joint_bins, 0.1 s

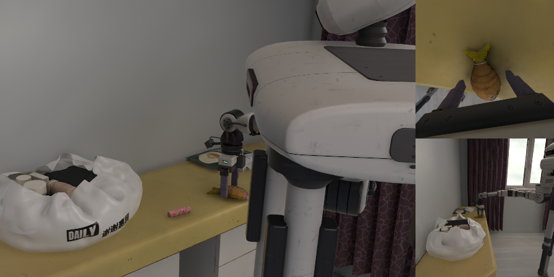R joints 20 90 -94 81 -88 86 -8, 793 207 28, -1 0 -100, 94 -35 -1, 90. Torso joints 457. Camera -760 273 687, 95 1 -30, 2 -100 4

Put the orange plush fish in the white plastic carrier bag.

127 127 127 126 128 128 127 116 128
